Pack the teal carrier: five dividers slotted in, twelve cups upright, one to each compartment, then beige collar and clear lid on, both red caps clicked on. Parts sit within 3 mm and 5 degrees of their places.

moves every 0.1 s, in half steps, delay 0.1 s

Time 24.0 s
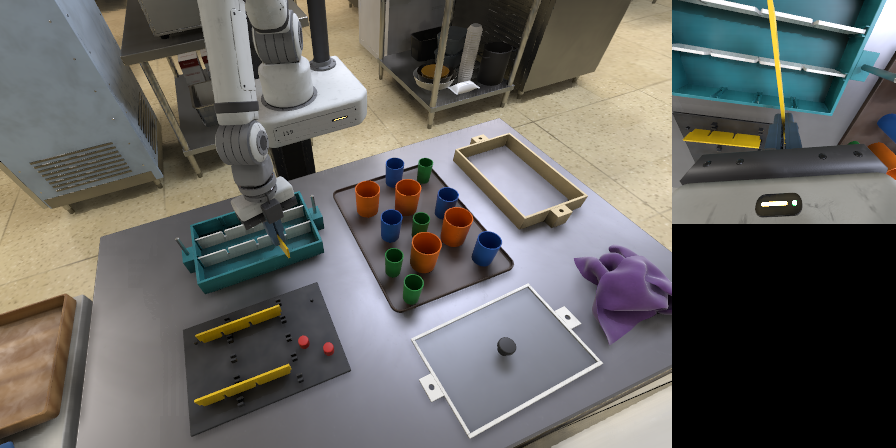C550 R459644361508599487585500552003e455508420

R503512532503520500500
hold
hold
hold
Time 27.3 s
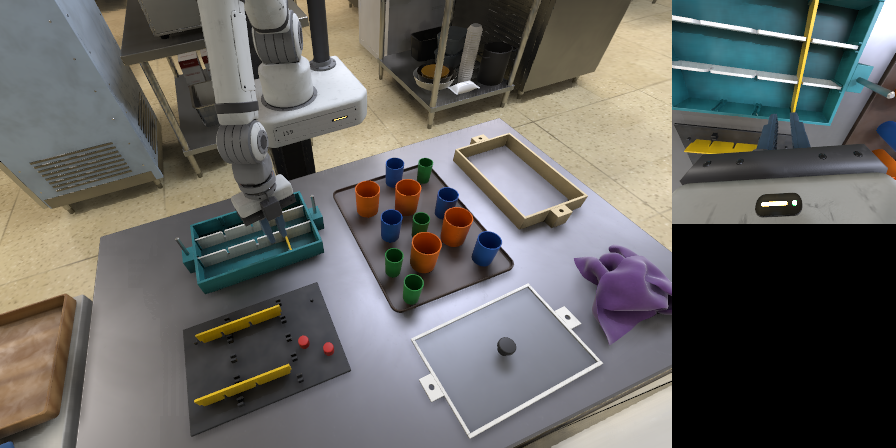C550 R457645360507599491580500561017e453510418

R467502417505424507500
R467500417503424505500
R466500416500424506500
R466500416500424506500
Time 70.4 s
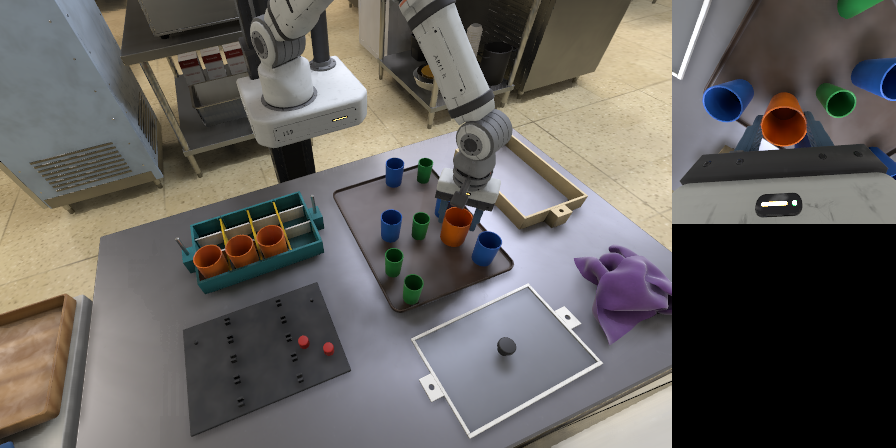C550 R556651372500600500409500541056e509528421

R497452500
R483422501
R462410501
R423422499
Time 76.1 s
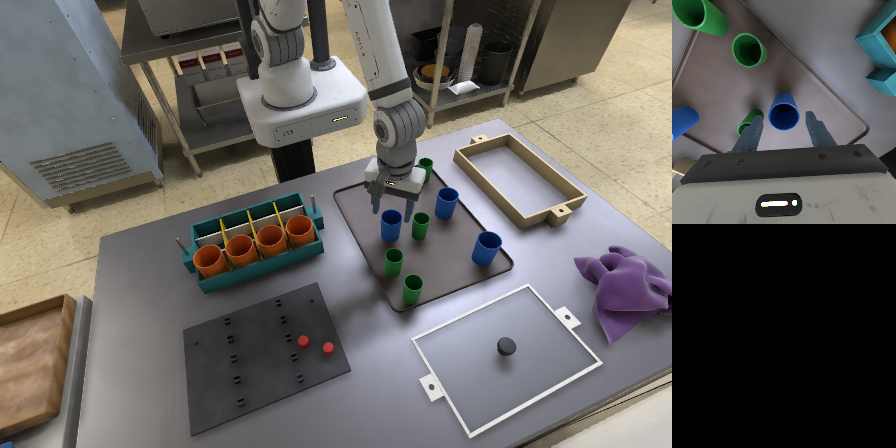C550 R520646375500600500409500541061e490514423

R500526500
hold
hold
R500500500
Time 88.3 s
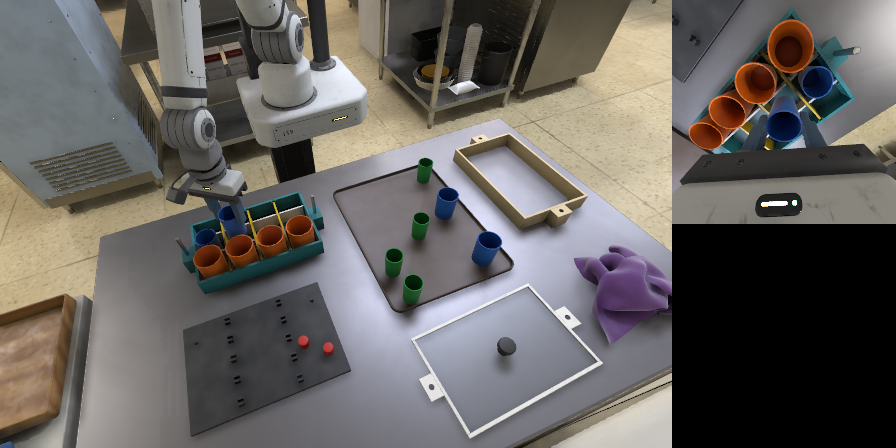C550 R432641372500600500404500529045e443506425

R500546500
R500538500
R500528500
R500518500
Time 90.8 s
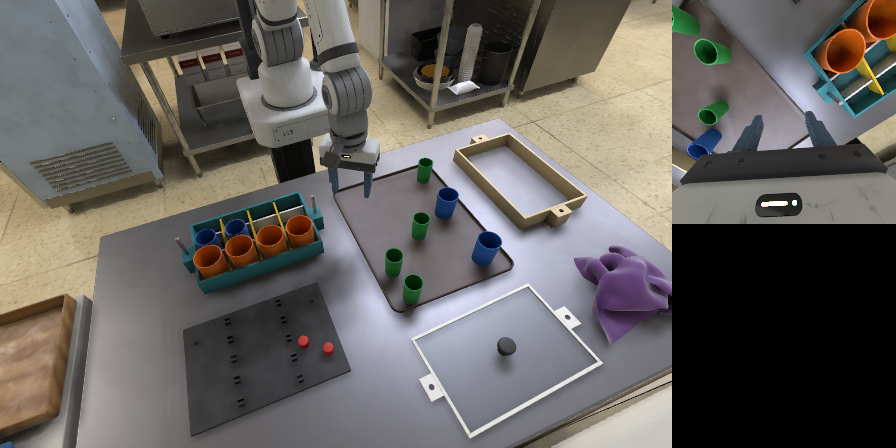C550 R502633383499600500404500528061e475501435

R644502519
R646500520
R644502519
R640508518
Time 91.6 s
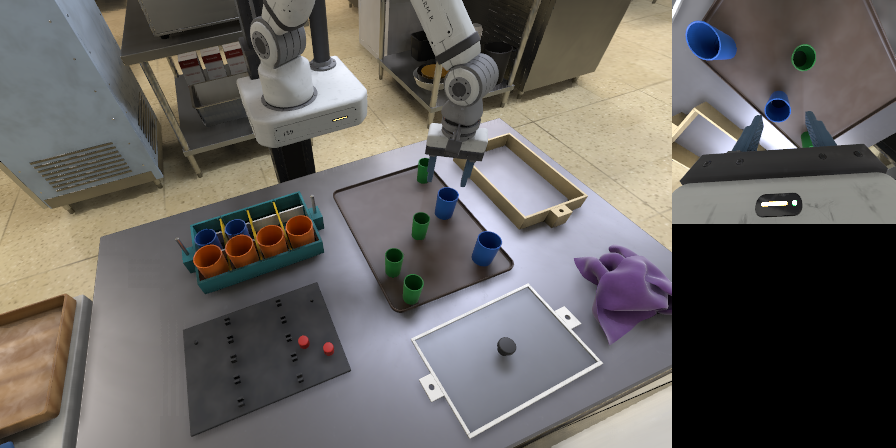C550 R553637391499600500404499528061e503512436

R508512500
hold
R500500500
hold
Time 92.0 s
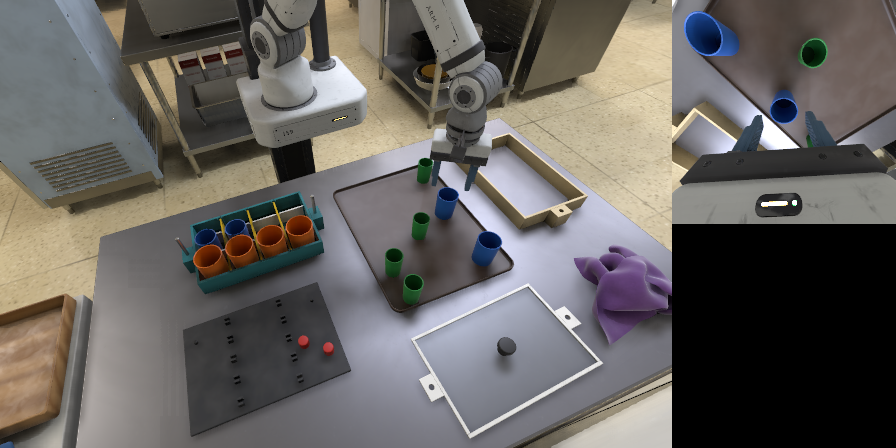C550 R555640391500600500404500528061e506515434

R500510500
R500528500
R500544497
R499550499
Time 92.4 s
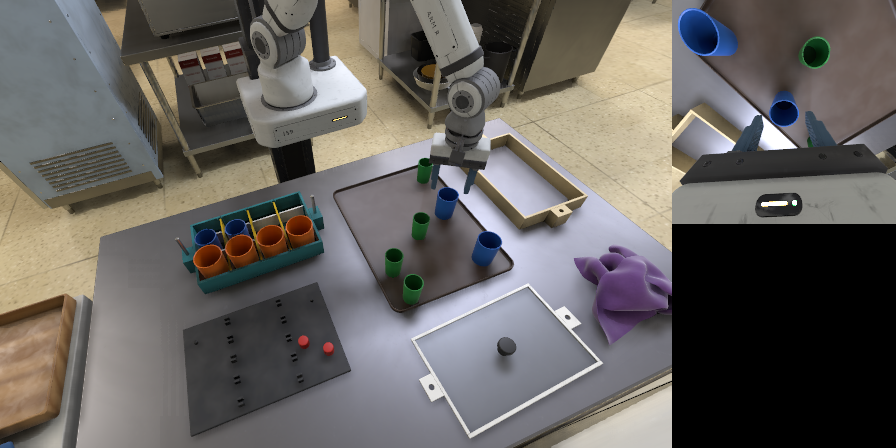C550 R555644391500600500404500528061e507516434

R500542500
R500530503
R500516500
R500508500
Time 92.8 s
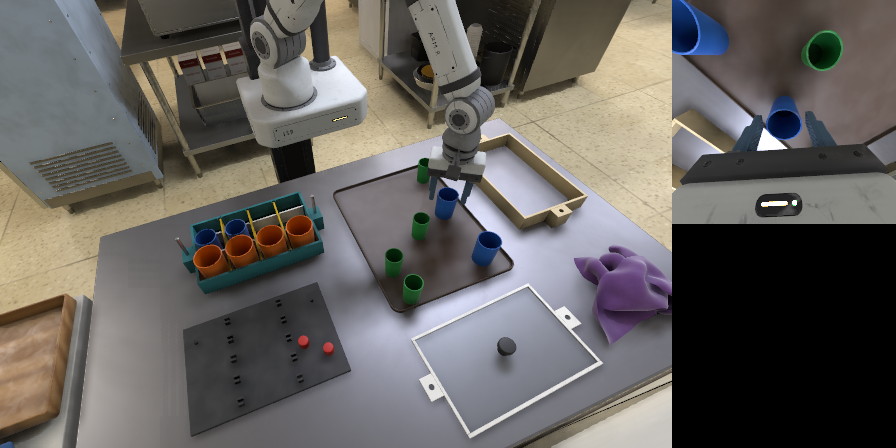C550 R555651391500600500404500528061e510521430

hold
hold
R500498500500500500472
hold
hold
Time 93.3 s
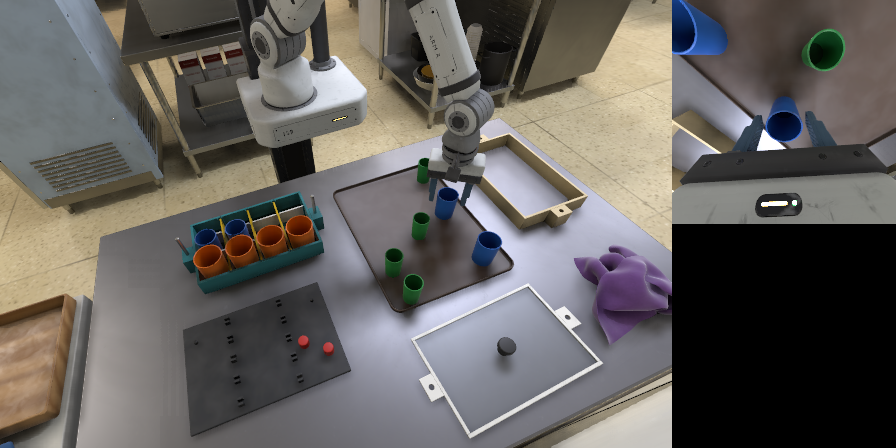C550 R555652391500600500404500528061e510521430

hold
hold
hold
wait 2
R500476500
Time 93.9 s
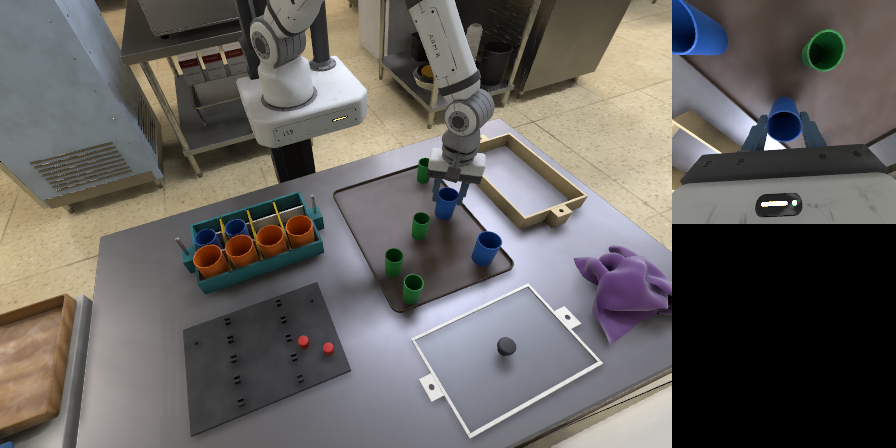C550 R555652391500600500404500528045e510521430

R497450500
R487416499
R473398497
R442396493
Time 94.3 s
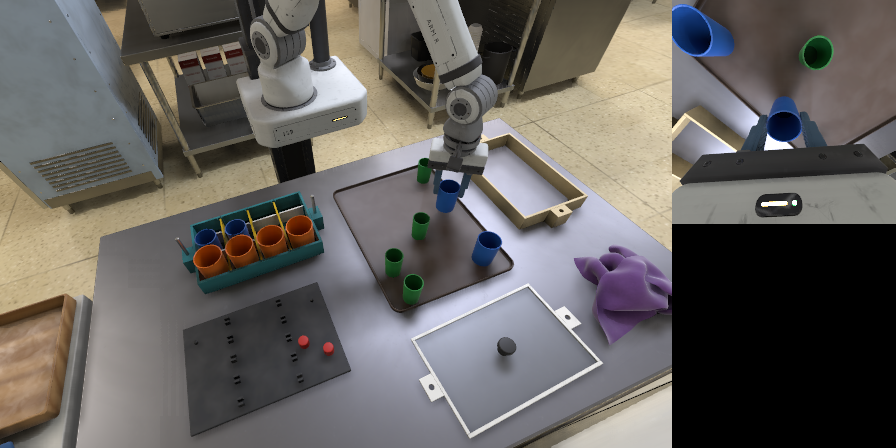C550 R554643391500600500404500528045e506516433

R409412491
R382438488
R369462488
R362482487
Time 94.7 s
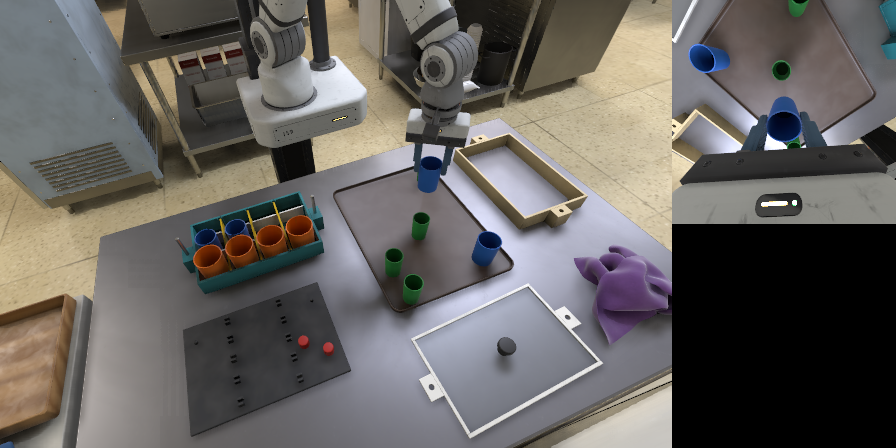C550 R538625389501600500404501528045e491504440

R360494485
R360500485
R360502485
R360500485
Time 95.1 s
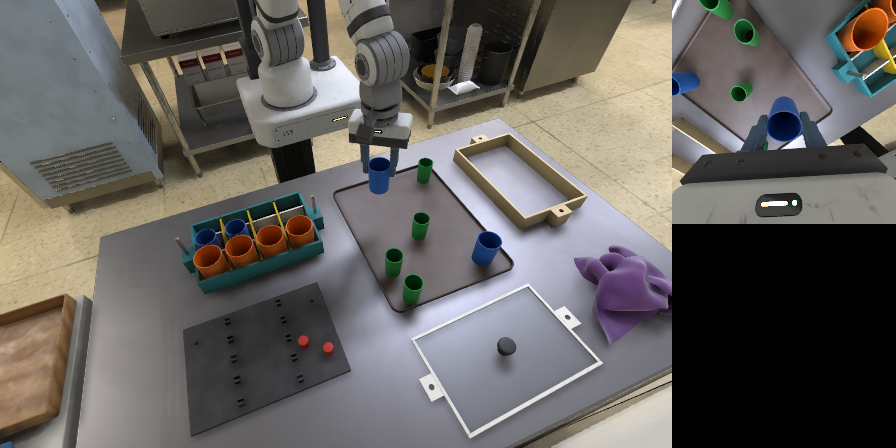C550 R510623385501600500404501528045e477498442

R360500485
R359502487
R359504487
R360510485
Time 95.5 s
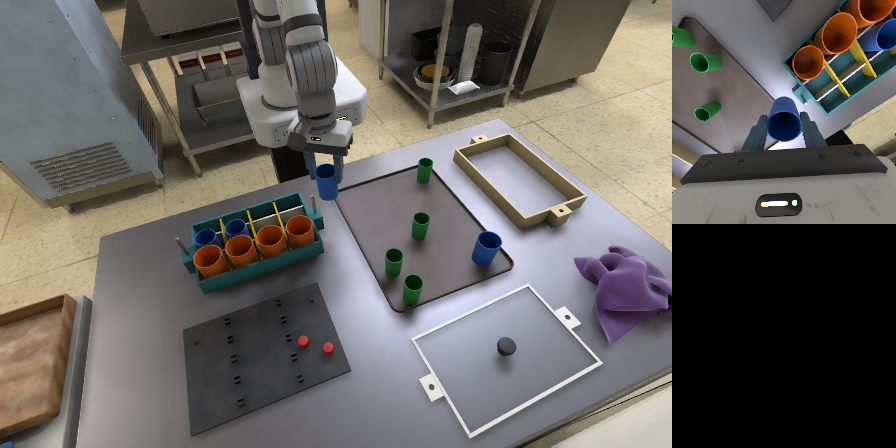C550 R482623382501600500404501528045e465496443

R363522485
R379544486
R400562489
R437568492
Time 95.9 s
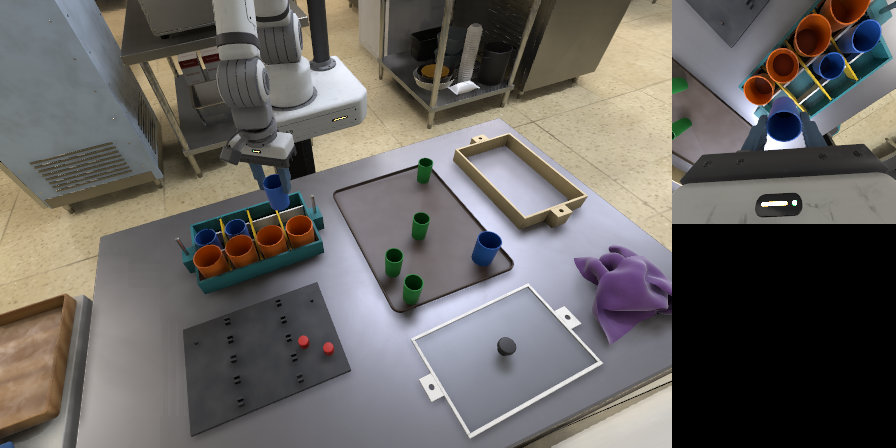C550 R456627379501600500404501528045e455497439

R471560496
R493538499
hold
hold
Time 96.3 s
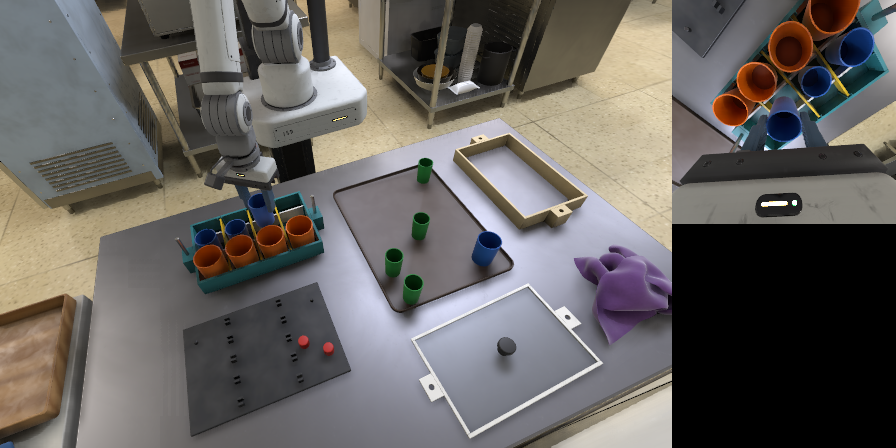C550 R447638378500600501404500528045e451502430

R500500500
hold
hold
R500518500
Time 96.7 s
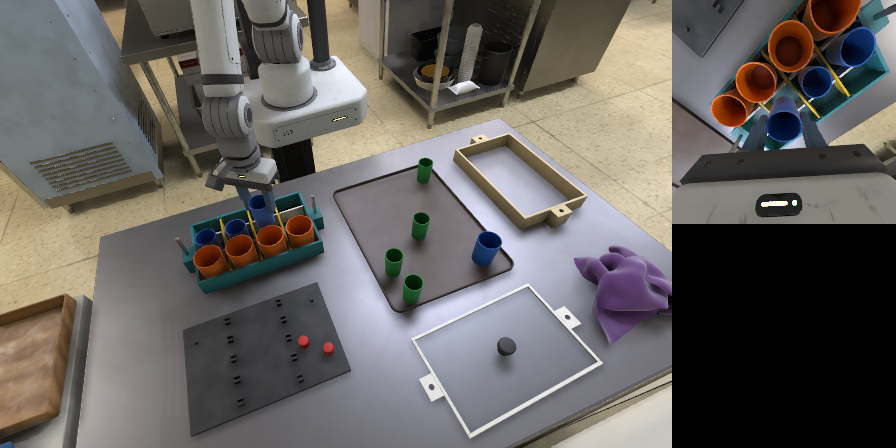C550 R447639378500600500404500528045e451502429

R500536500
R500548500
R499546499
R500538500
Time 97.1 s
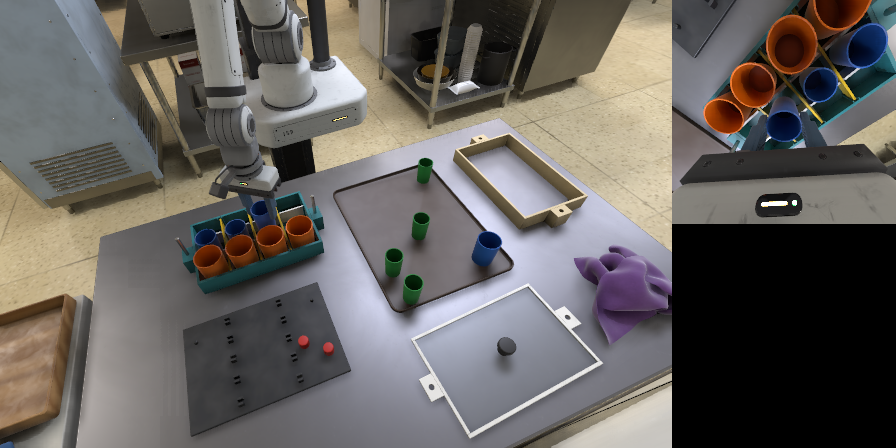C550 R447645378500600500404500528045e450505425

R500530500
R500518500
R499512501500500500510
R500504500499500501509
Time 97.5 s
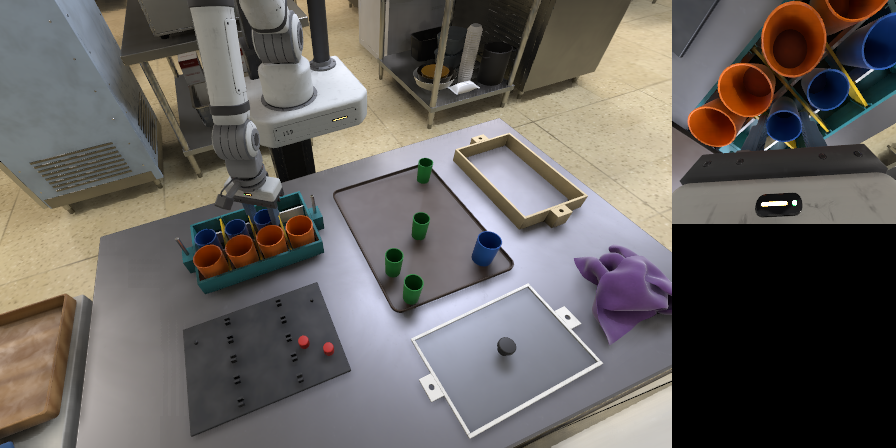C550 R447651378500600500404500528045e450509419

R500502500
R500502500500500500500
hold
hold
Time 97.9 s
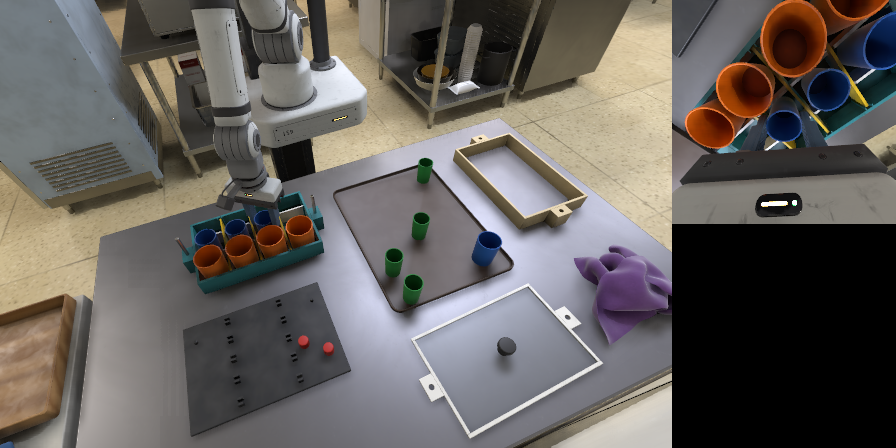C550 R447652378500600500404500528050e450509419

hold
R500498500
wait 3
R500478500
R506454500
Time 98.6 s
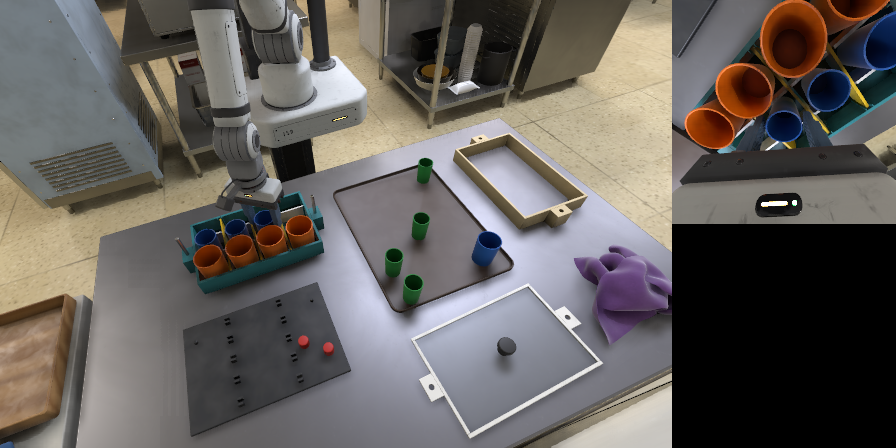C550 R447652378500600500404500528054e450509419

R528432496
R559432488500500500507
R595454481
R620482476
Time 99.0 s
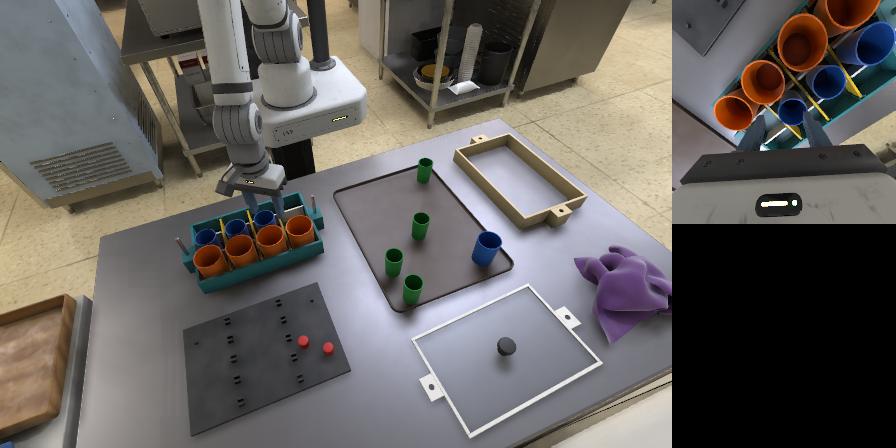C550 R453641377500600500404500528054e454503427

R635498475
R639502474
R639500474
R637502472
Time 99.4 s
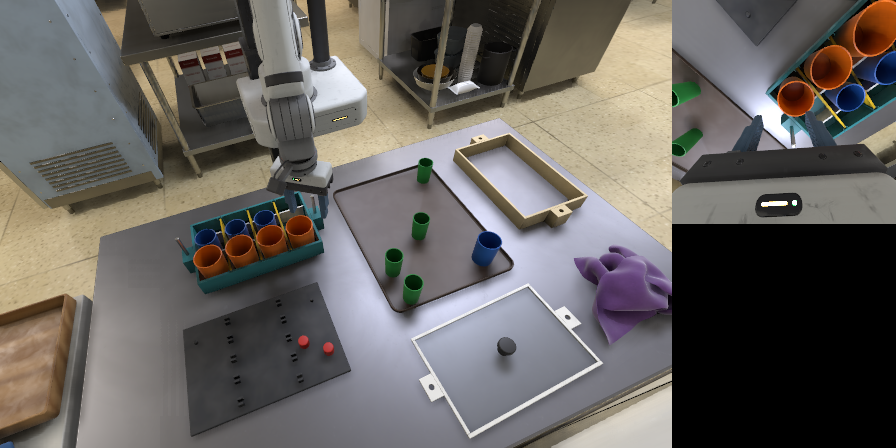C550 R478638372499600500404499528061e467504427

R637500472
R637502472
R639502474
R637502472
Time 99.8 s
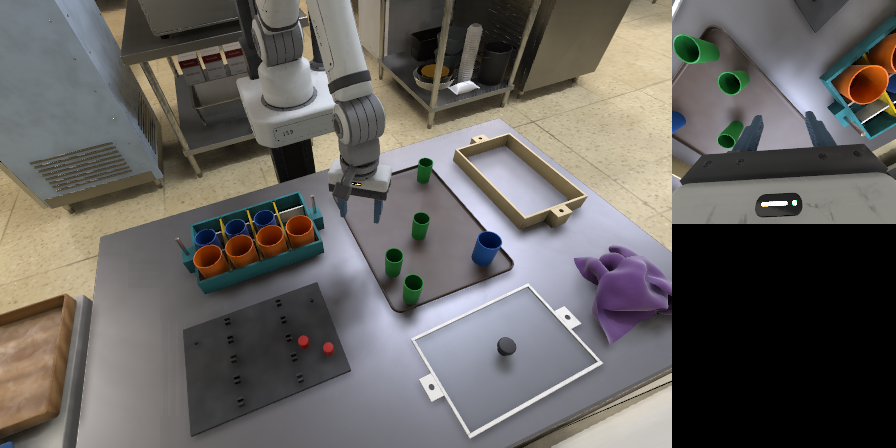C550 R506638367499600500404499528061e481510424

R637500472
R637500472
R639502474
R636502474
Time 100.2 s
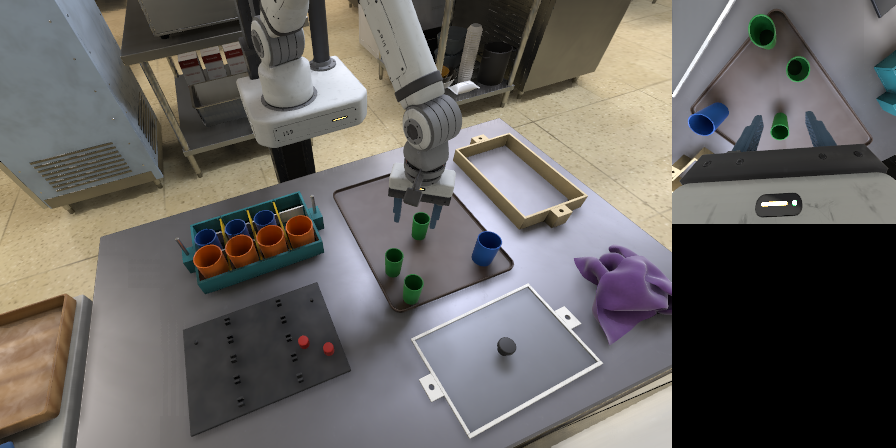C550 R534638362499600500404499528061e495518421

R630502474
R620502476
R594508482
R562514488
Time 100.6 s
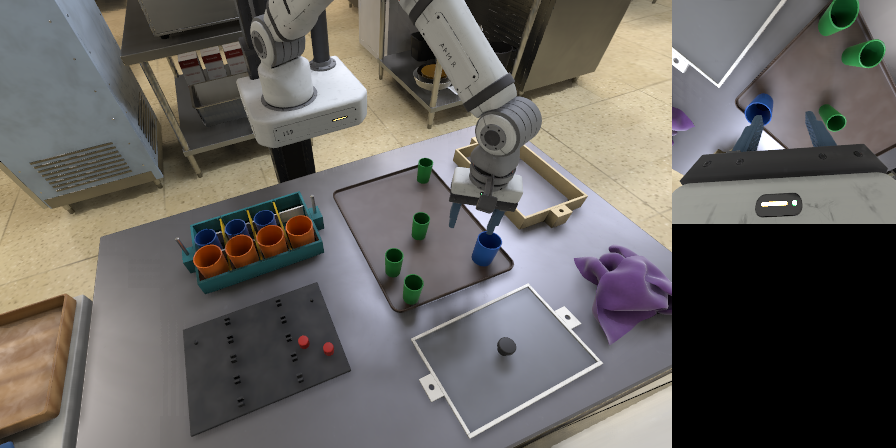C550 R560638358499600500404499528061e508531418

R529512494
hold
hold
hold
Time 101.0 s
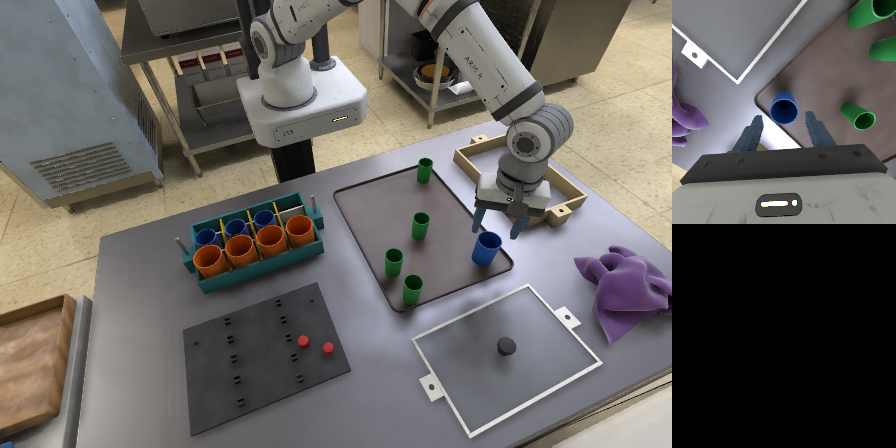C550 R569640356500600500404500528061e513537417

hold
R500518500
R500536500
R500550500
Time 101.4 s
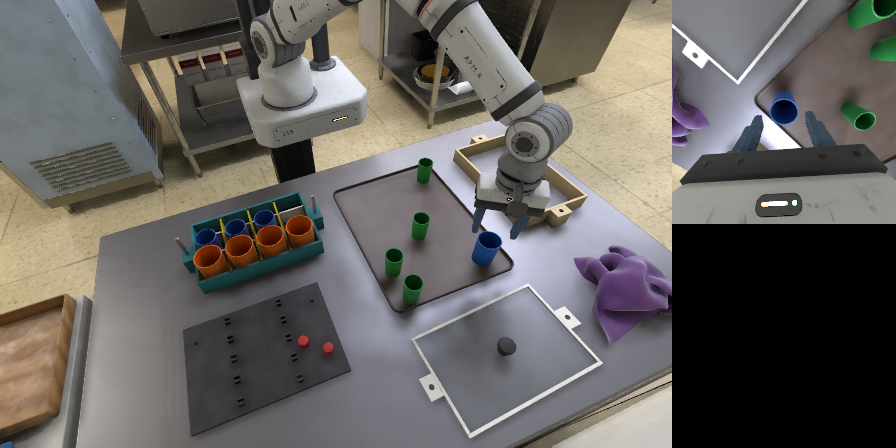C550 R569641356500600500404500528061e513538416

R500548500
R500536500
R500524500
R500512500
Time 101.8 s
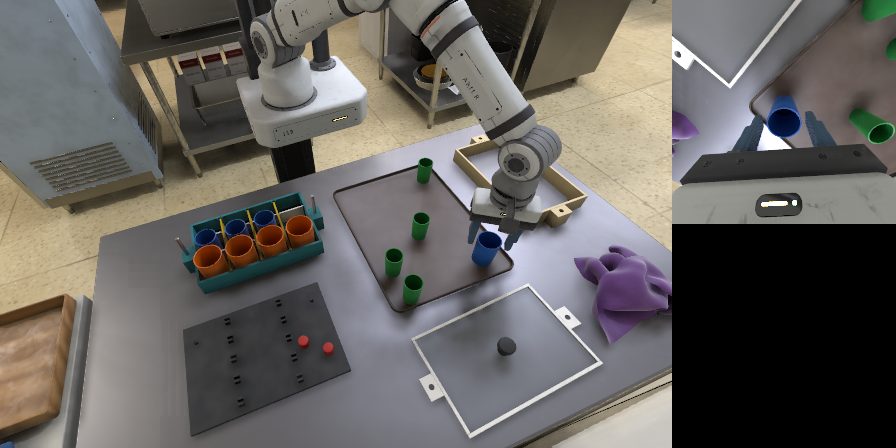C550 R569650356500600500404500528061e515542414

hold
hold
R500498500500500500472
hold
hold
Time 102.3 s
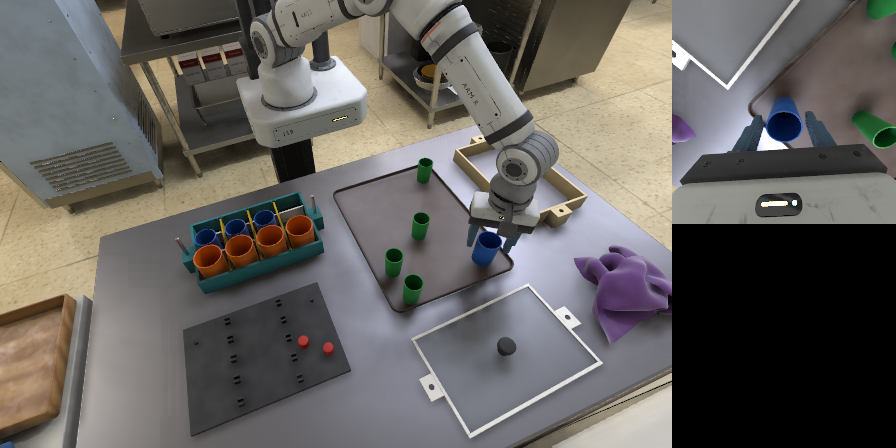C550 R569652356500600500404500528061e515543414

hold
hold
hold
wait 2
R499476501
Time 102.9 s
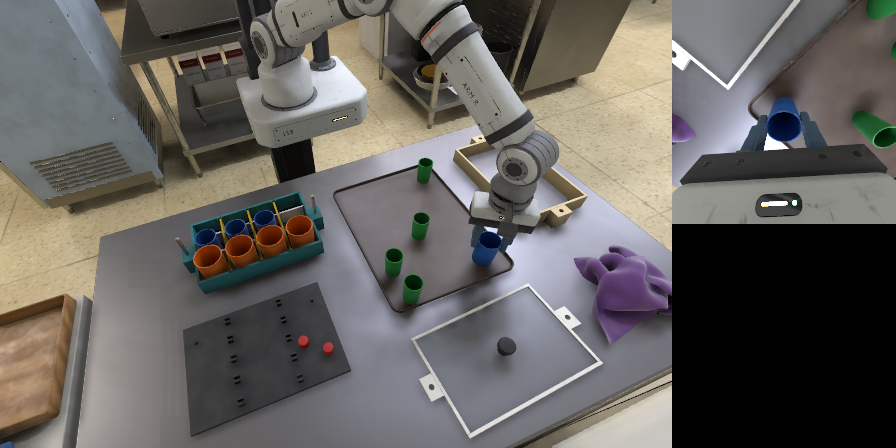C550 R569652356500600500404500528045e515543414

R497446503
R486410504
R468392509
R433394518
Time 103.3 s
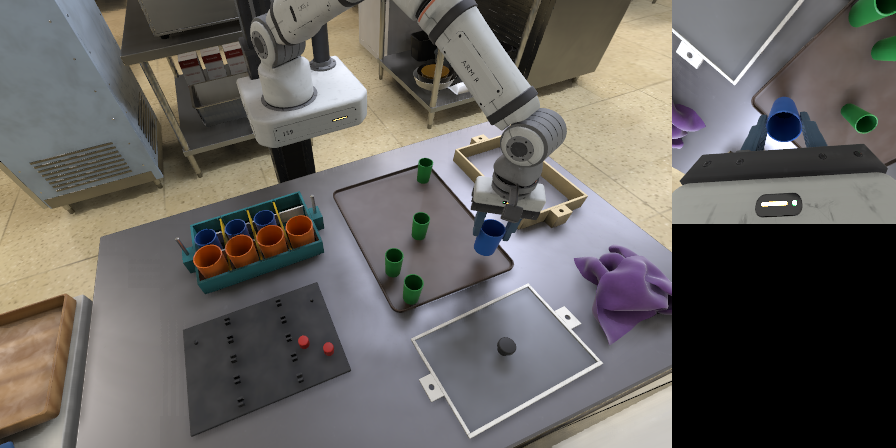C550 R567640357500600500404500528045e513537416

R402412528
R376442534
R366466536
R361486539
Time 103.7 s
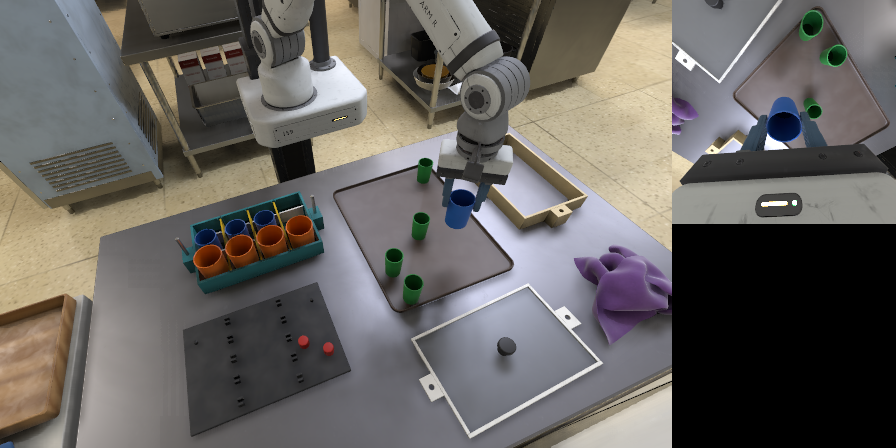C550 R547624362501600500404501528045e500519424

R358494539
R358500539
R358500539
R358500539
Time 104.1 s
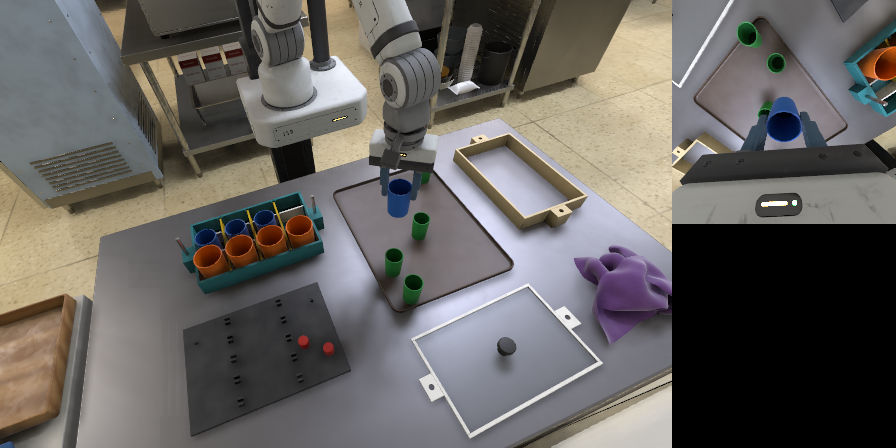C550 R519623369501600500404501528045e484506431

R358500539
R358502539
R358502539
R358500539
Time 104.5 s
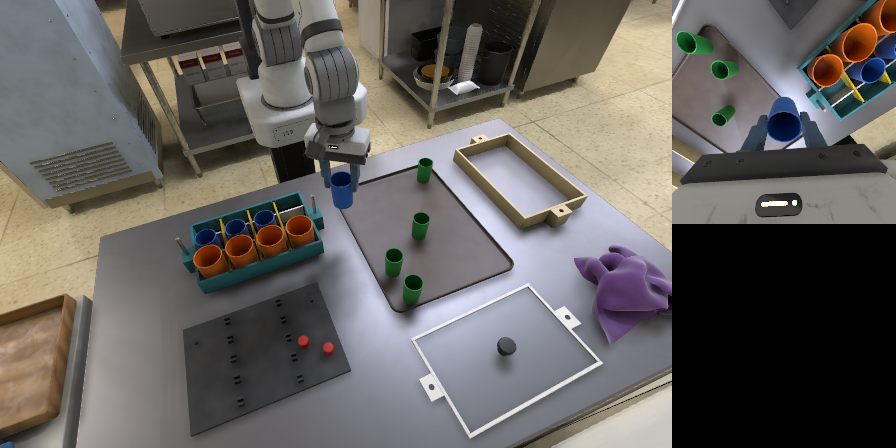C550 R490623377501600500404501528045e470499438

R365506537
R394536529
R427570518
R465580506
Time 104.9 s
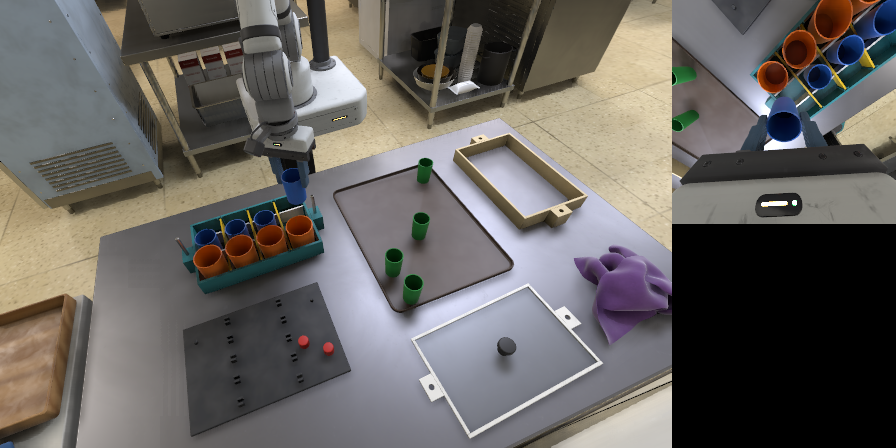C550 R466627384501600500404501529045e460495443

R487568502
R499538501
hold
hold
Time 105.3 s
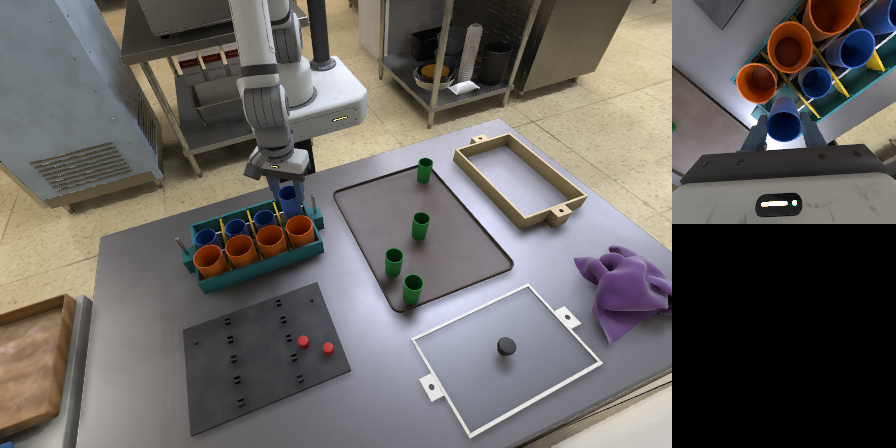C550 R463639384500600500404500528045e459500432

hold
hold
R500518500
R500536500
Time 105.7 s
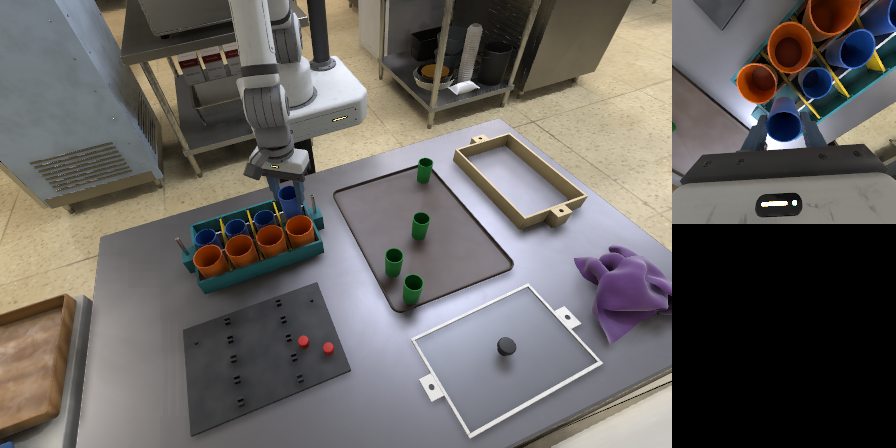C550 R463639384500600500404500528045e459500432

R500548500
R500546500
R499538501
R499528501
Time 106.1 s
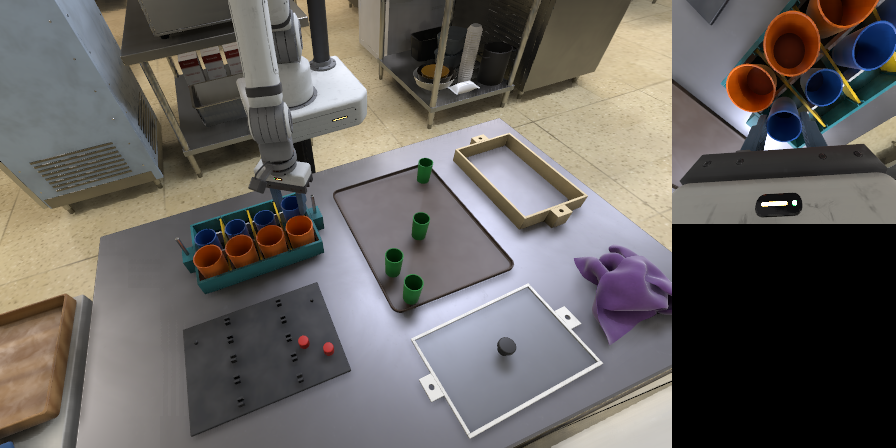C550 R463648384500600500404500528045e459505425

R500518500
R500512500500500500510
R500506500500500500509
hold
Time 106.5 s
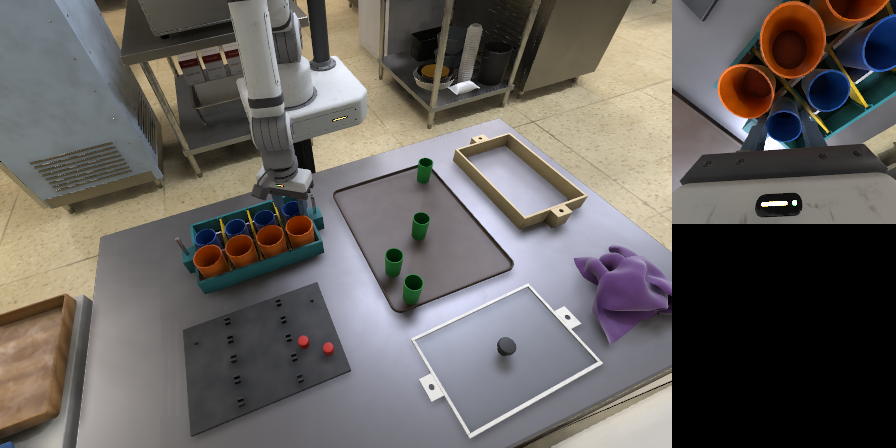C550 R463652384500600500404500528050e460507421

hold
hold
hold
R500474500
R501444499
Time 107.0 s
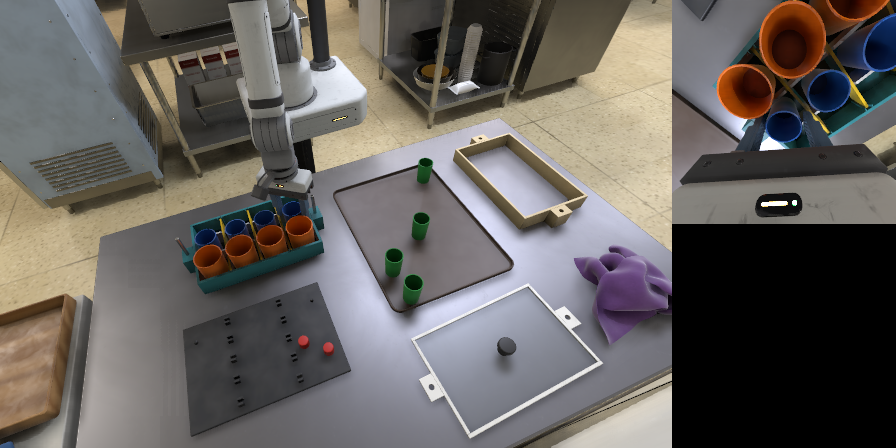C550 R463652384500600500404500528054e460508421

R511408494
R526398486500498500497
R564426458500496500500
R602470433500492500500
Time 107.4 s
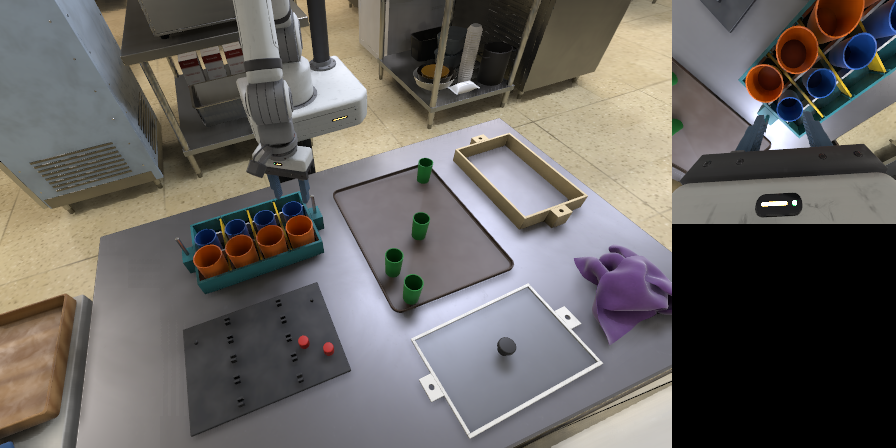C550 R467634382500600500404500528054e460500434

R627498418500492500500
R631502416500492500500
R630500420500492500500
R629502419500490497500
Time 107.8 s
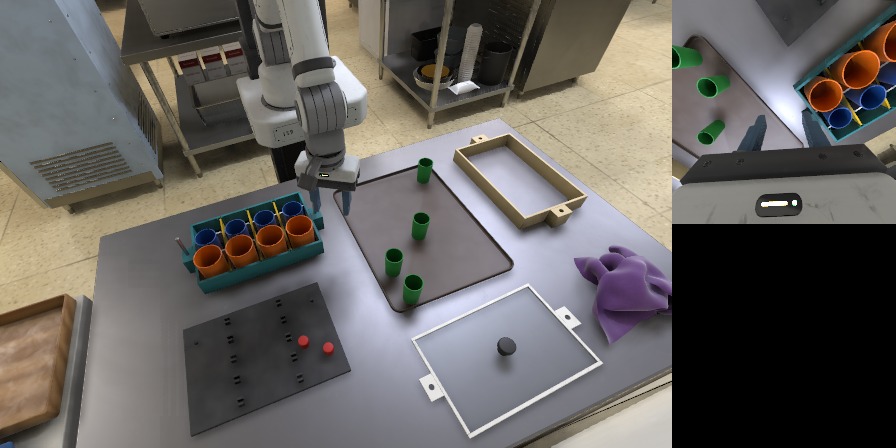C550 R491632367499600500403499523051e470504428

R626512419500490497500
R613522427499492499500
R585536447500494500500
R549544469
